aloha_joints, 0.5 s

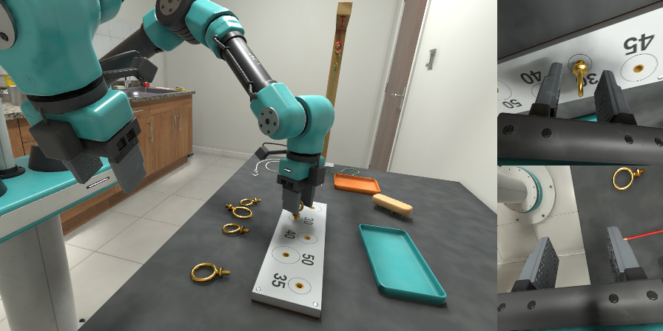R joints -5 22 114 4 45 -87, 520 -225 197, 0 39 -92, 100 0 -1, 57. L joints -16 59 78 -26 51 4, 740 70 60, 2 0 -100, 50 87 1, 40. Camera 773 -498 331, -24 91 -33, 96 28 6
[-0.288, 1.025, 1.356, -0.445, 0.896, 0.067, 0.42, -0.086, 0.377, 1.983, 0.068, 0.783, -1.527, 0.61]

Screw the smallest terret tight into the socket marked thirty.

[-0.289, 1.019, 1.358, -0.444, 0.901, 1.013, 0.42, -0.086, 0.377, 1.983, 0.068, 0.783, -1.527, 0.61]
